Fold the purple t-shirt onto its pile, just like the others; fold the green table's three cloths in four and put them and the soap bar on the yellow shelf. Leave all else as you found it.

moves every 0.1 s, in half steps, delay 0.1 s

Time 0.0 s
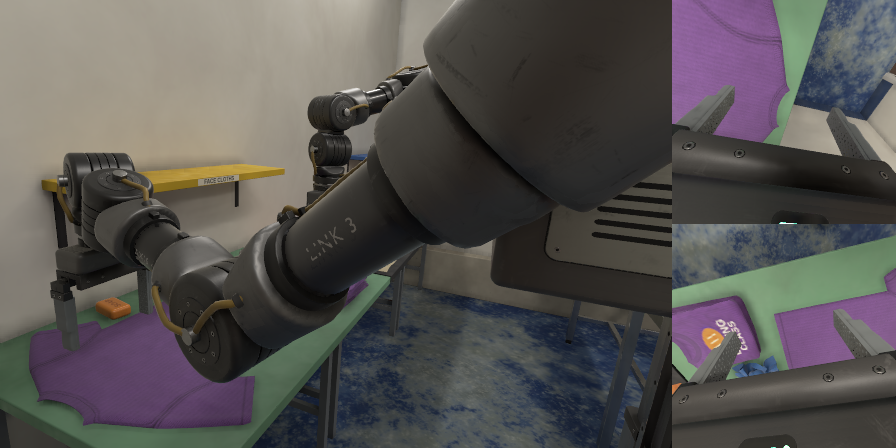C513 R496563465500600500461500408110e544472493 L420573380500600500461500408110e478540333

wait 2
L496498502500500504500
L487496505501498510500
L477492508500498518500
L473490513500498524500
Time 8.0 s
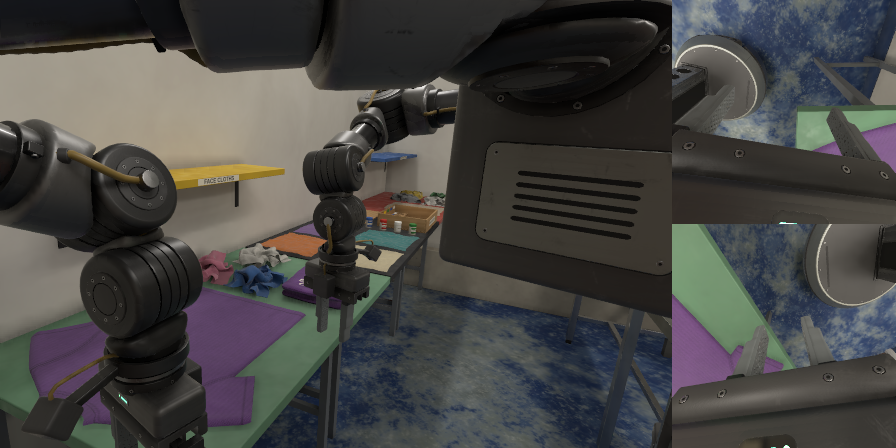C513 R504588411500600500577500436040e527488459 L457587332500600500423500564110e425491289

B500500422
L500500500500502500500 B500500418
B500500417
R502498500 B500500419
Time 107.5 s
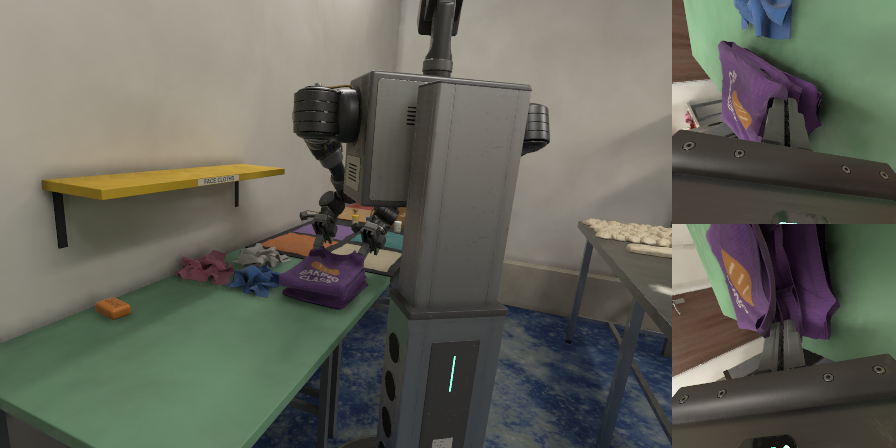C513 R521598540455561434524579557003e608522585 L487598555478567429526574562003e488505564

hold
R500500500500500500513 L500500500500500500513
hold
hold
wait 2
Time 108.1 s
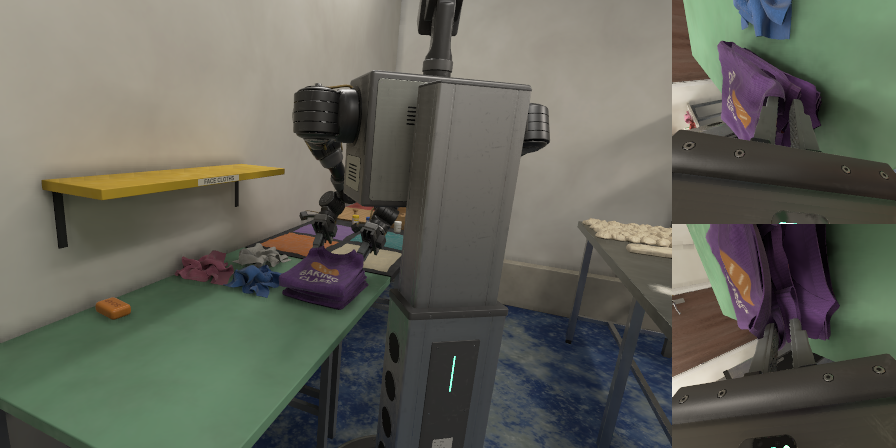C513 R521598540455561434524579557016e607522585 L487598556478567429526574562016e488505564

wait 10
R505500513504500498500 L505500513506500497500
R510498525509500495500 L512500525513500495500
R516494538515500493500 L515496536519500492500
R520492542519500492500 L516492540523500490500
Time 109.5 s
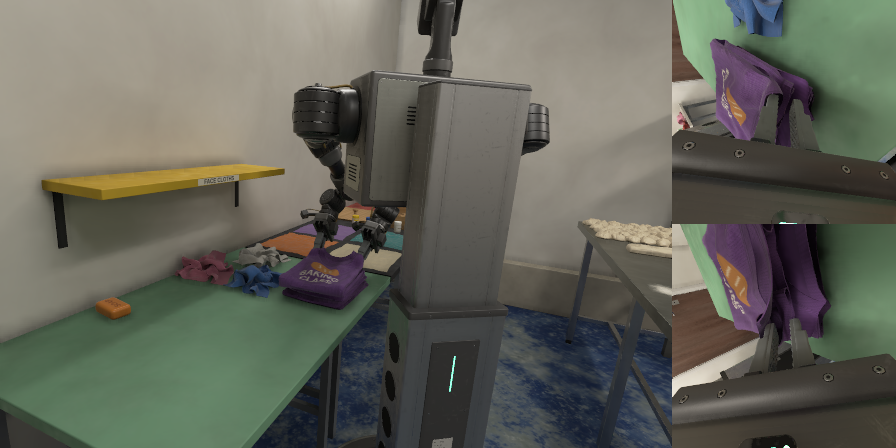C513 R522598544457564437525576560016e608520585 L489598559479571433528570566016e487503564

R520486540523500490500 L516486542527500489500
R519482536527500489500 L516482538531500489500
R521474534527500489500 L515474536533500487500
R521470532525500488500 L515468532531500487500
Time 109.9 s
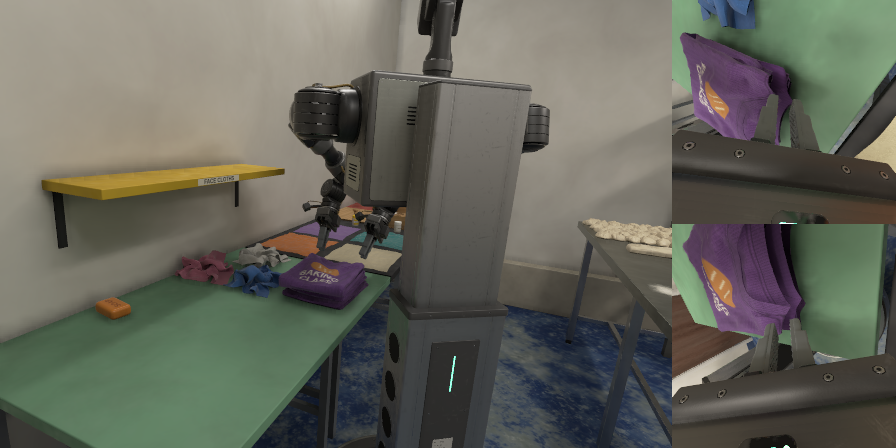C513 R527595552461577449530562572016e609511588 L492595567485585449533553578016e477496564

R518472526521500490500 L514472525523500490500
R512480517515500493500 L510480517517500494500
R507490511 L505490511
L502496504
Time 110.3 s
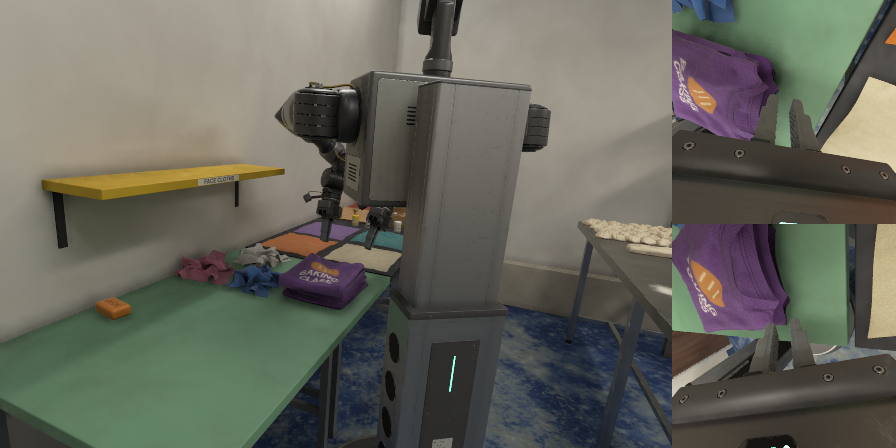C513 R530590557466585460533550580016e609501590 L494589572490592463536538586016e467488563

hold
hold
R500500498
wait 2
R500500498 L500500498
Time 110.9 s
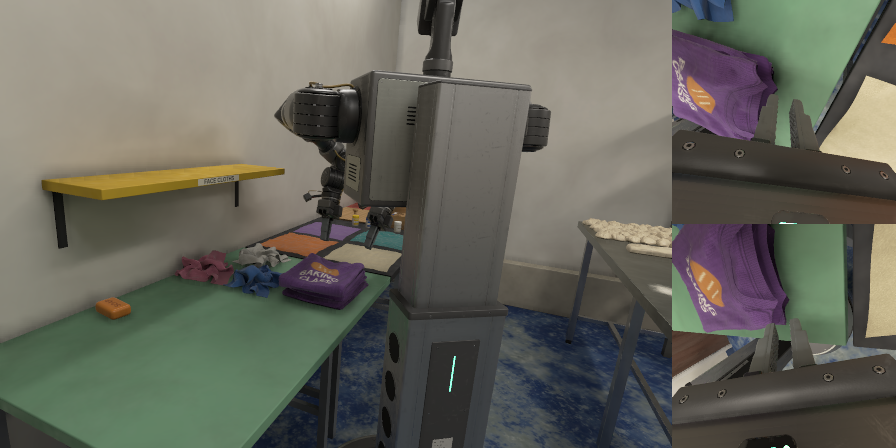C513 R530590557466585460533551579016e609501590 L494589572490592463536538585016e467487563

hold
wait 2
B496500500
B484500499
B469500499
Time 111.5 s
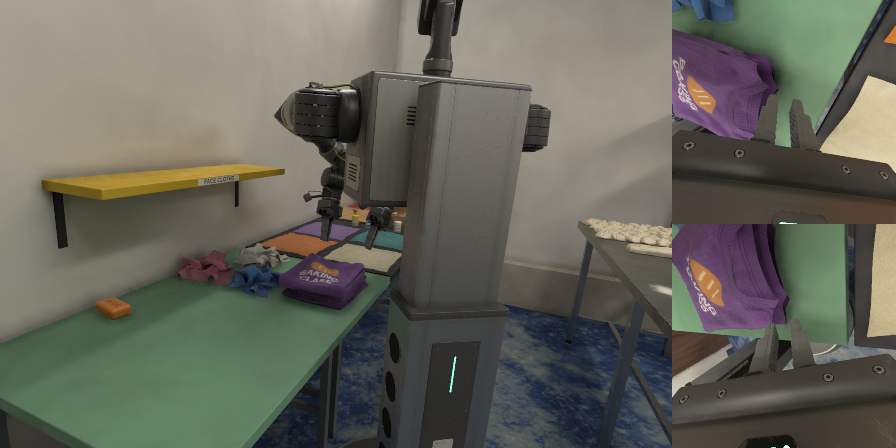C513 R530590556466585460534551579016e609501589 L495590571490592463536538585016e467487562

B456500499
B449500500
B447500500
R500498498502500500500 B452500499
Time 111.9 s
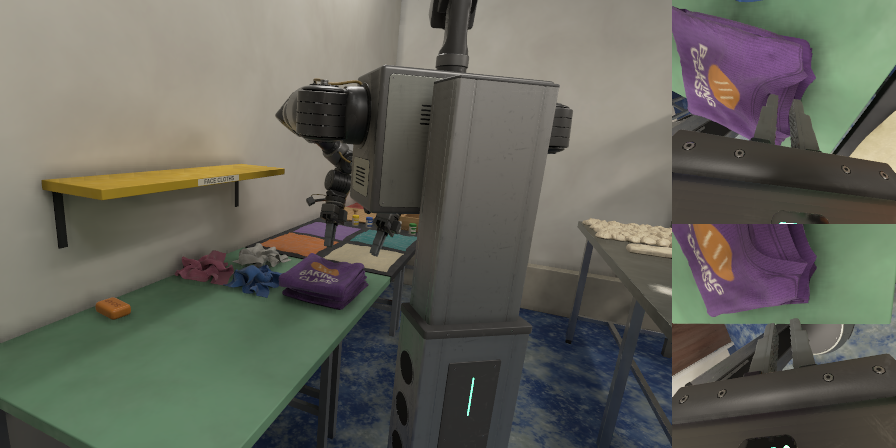C513 R534589537466585460534551579016e613501572 L499589552490592463536538585016e470487546

B464500499
R499504510 B481500500
B495500503
B501500512
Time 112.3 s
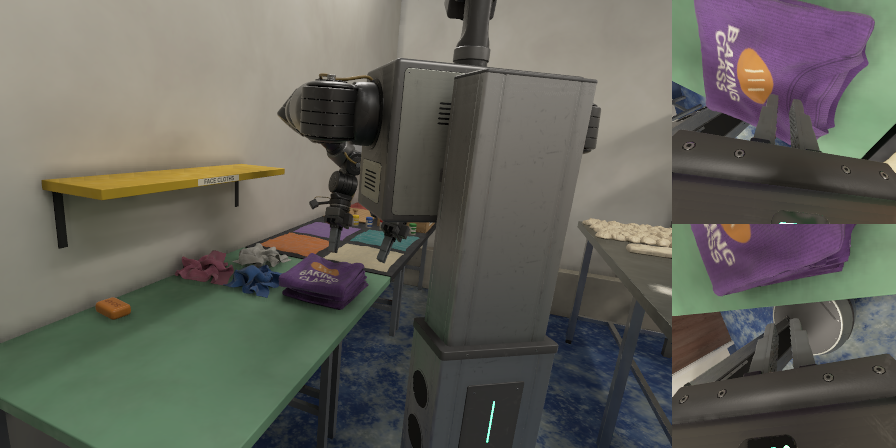C513 R537589523466585461534550580016e616501557 L502589539490593464536537586016e473487530

B501500525
B500500539
R497498494 L497498494 B500500550
B500500559
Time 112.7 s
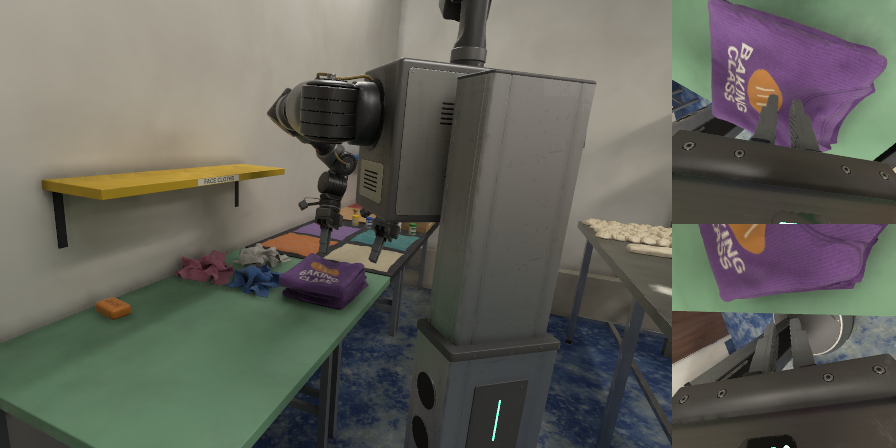C513 R529589522469585458527550582016e607500560 L492589534493592462528538588016e467487524

L498500500 B500500566
B500500572
R498500500 L498500498 B500500574
B500500576
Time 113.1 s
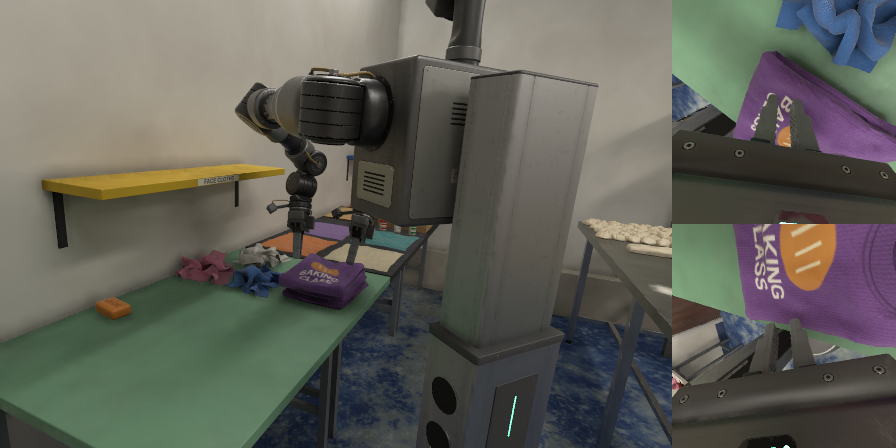C513 R512590514479585452509550586016e582501567 L473589518501592462510538592016e451487504

B500500575
B500500570
R502500500 B500500563
B500500555
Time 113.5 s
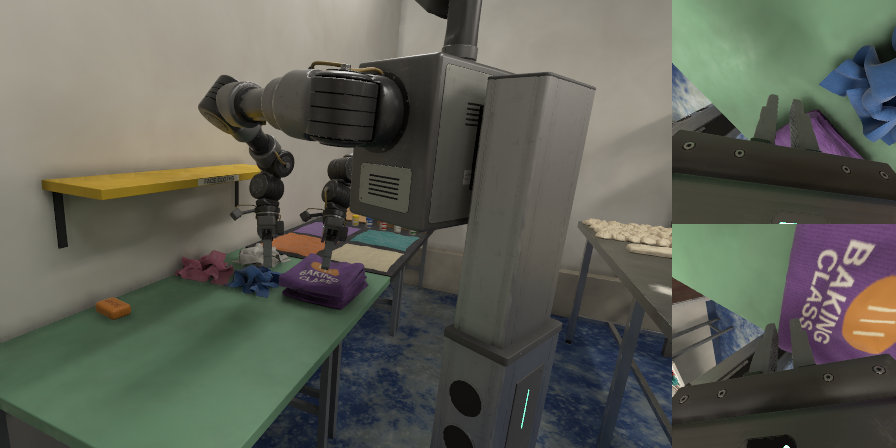C513 R495589500490585449490550586016e551501568 L456589496510592463490538592016e438487477

L502498502 B500500545
L502498502 B500500533
B500500520
L504500502
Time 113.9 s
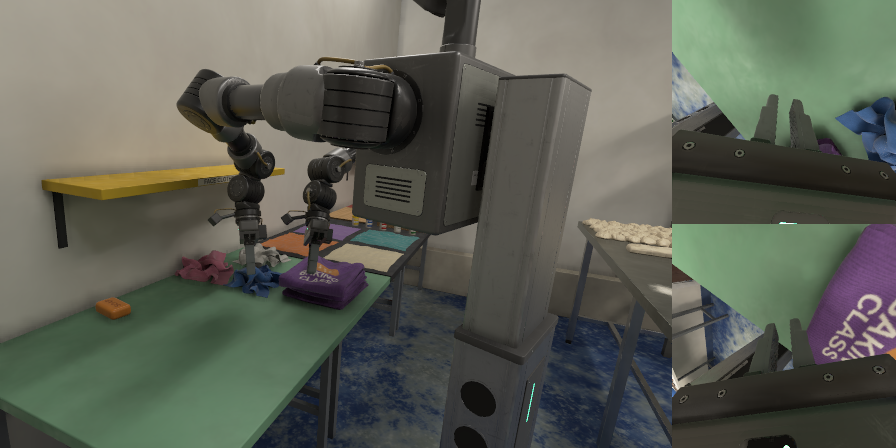C513 R487589491496585448480550584016e532501565 L449589483514592465478538590016e433487460

R504500504 L504500504
hold
hold
hold
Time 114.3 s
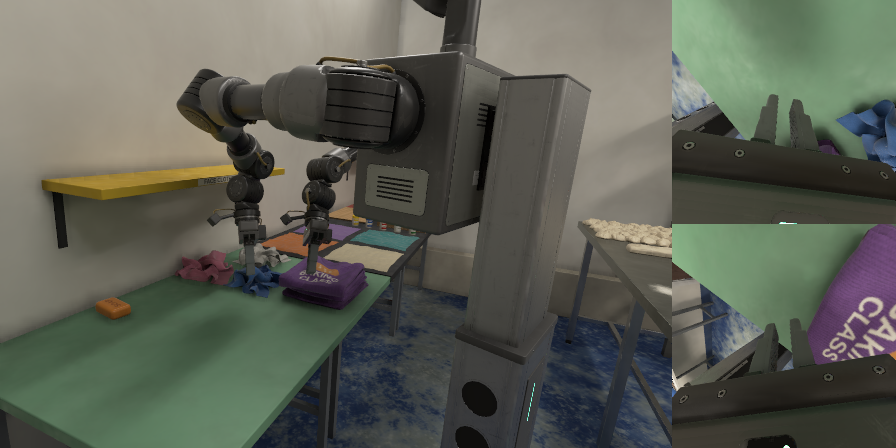C513 R487590492496585448479550584016e531501565 L450589483514592465478538590016e433487458

R500500500500502500512 L500500500500500500513
R499498512502508498500 L502498504502496502500
R500494524507516495500 L501498508503492506500
R499490536509524491500 L501498512505488509500
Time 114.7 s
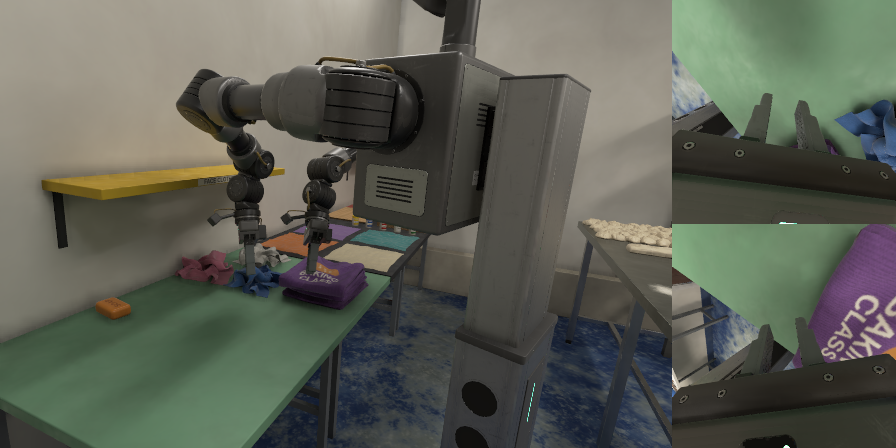C513 R487589493495586449483549585028e532500565 L450589483514593466476537590029e433487458

R498490542509530489500 L503498514507484511500
R498492546511532489500 L503498514509484511500
R497494548511534489500 L503498514509484511500
R496494546511534489500 L501498514509484511500
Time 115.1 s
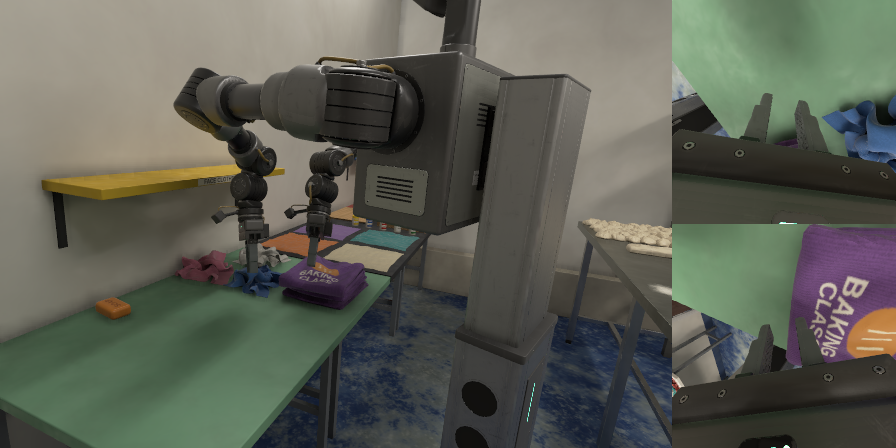C513 R487587502492590457505543590028e534497568 L450589486510595472464530588029e432487457

R496494546511534489500 L501498514507482513500
R494494542511532489500 L503500514507484511500
R494496542513532487500 L503500514507484511500
R494498540513532487500 L501500514509484511500
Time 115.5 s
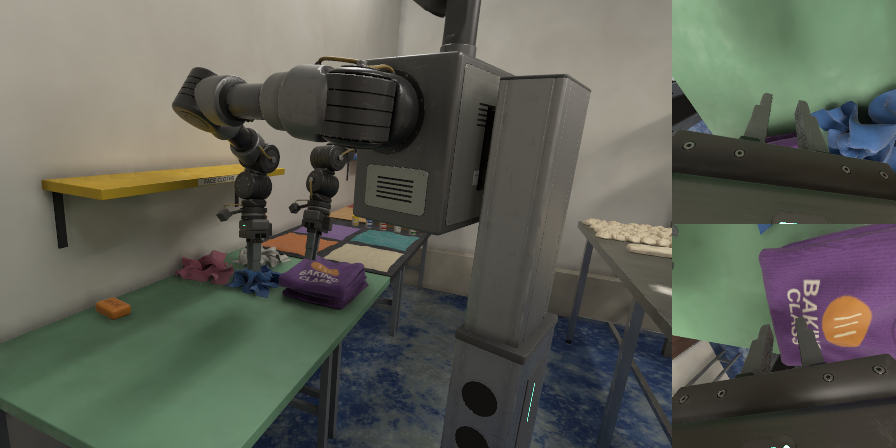C513 R486586512490594467531535589028e536494570 L450589489505597478451522584029e431487456

R492498537511532489500 L501500514509484513500
R492498537511534489500 L503500514507484513500
R492500537511534489500 L503500514507484511500
R491500533511532489500e485488489 L503500514507484511500
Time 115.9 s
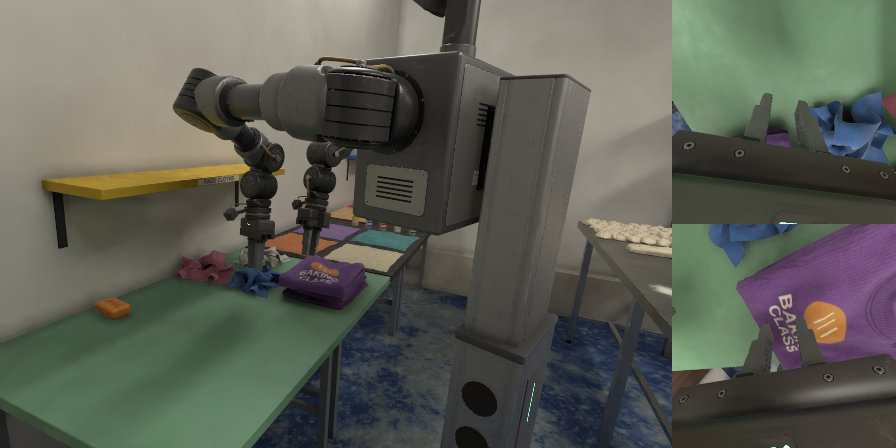C513 R484586519491597477554524581028e535492569 L451589492499599483440512579029e431487457

R489500531511532489500e485490487 L501500514509482509500
R487502529507534491500e487492491 L503500512508482505500
R485502527503536494500e496500498 L503500512508482499500
R485502527501536494500 L505502515508484497500
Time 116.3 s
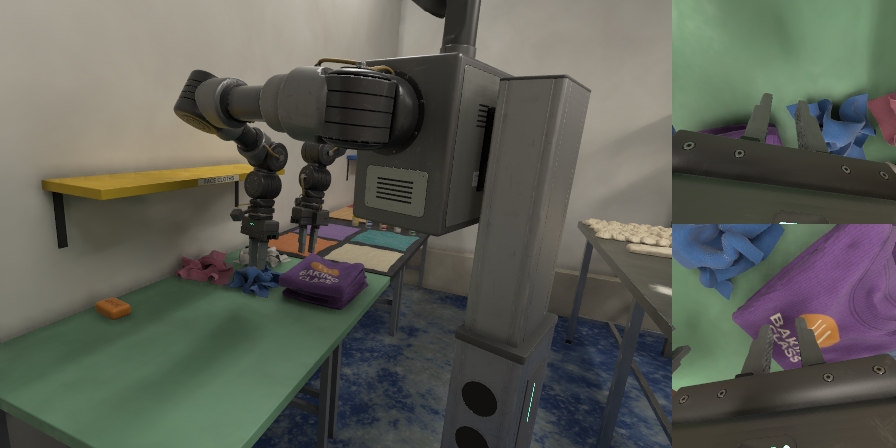C513 R481586526493599485573515566028e532490567 L451589495496599489430505571029e432488457

R487506527501536494500 L505504515508484497500
R486506525501536494500 L505504515508484497500
R486508525501536494500 L505506513508482497500
R484510525501536494500 L505508513508482497500
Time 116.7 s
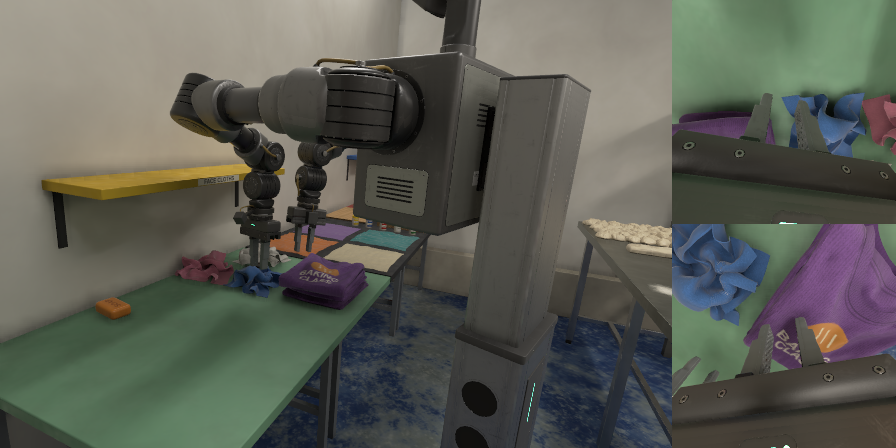C513 R478587532494599486589512545028e532492567 L452589498499600494422503562029e430489455

R484512523500536496500 L505508513508484497500
R482512522500536496500 L505508515508484497500
R482512524501536494500 L505510513508482497500
R482514522501536494500 L503510512508482497500e495510493
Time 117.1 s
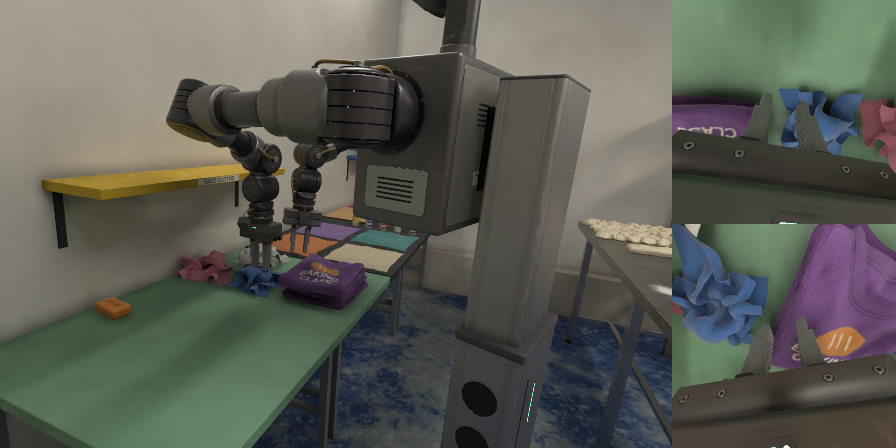C513 R475590536494599488598508520028e531495565 L453591501502600500415501552029e429492453

R480516520501536494500 L503510512508482497500
R480516518501536494500 L503510514508484497500
R480516518500536496500 L505512513508484497500
R483514514500530496500 L503510510506486497500
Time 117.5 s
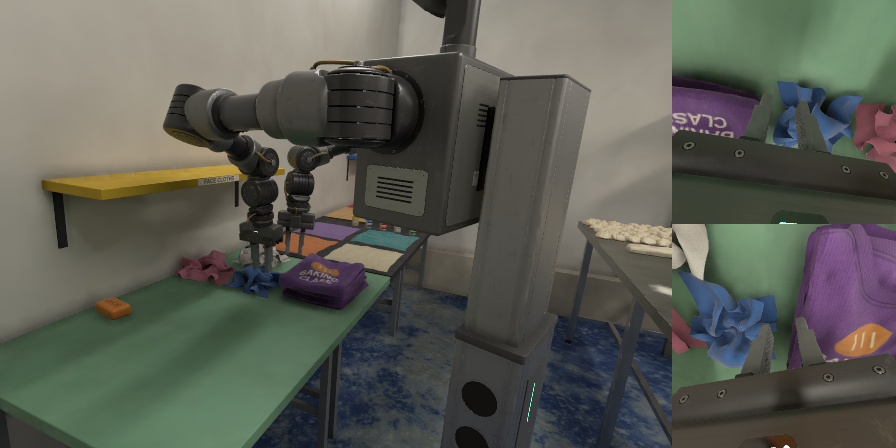C513 R471593541496599489600504494028e528499562 L453594504503600506409500541029e428495451

R487510509500520498500 L503506508504490498500
R494504503500510498500 L502502504
L502500500502498500500
hold
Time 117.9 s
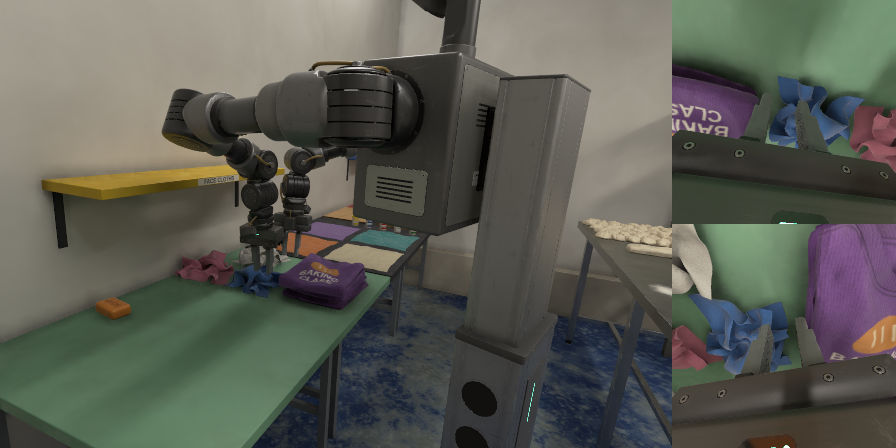C513 R468595542496599490598502481028e526501560 L454595505504599509407500536029e427497451

R500500500
hold
R498506498502500500488 L500508502500502500487
R497518494 L501518506500504500500
R493532491502500502500 L505532511498506502500
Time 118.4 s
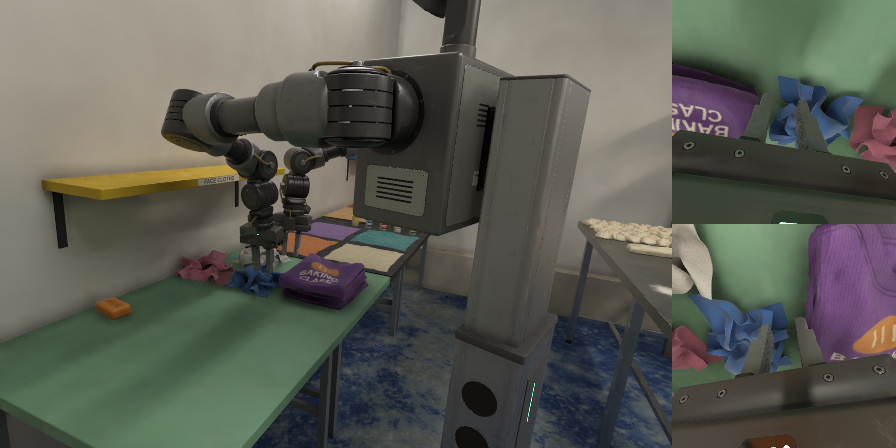C513 R468595542496599490598502481028e525501560 L454595505504599510407500536029e427497450

R491544489502500502500 L505542513498508502500
R493550489 L505550511498508502500
R497552494504500500500 L504552504500506502500
R498548498 L502548502
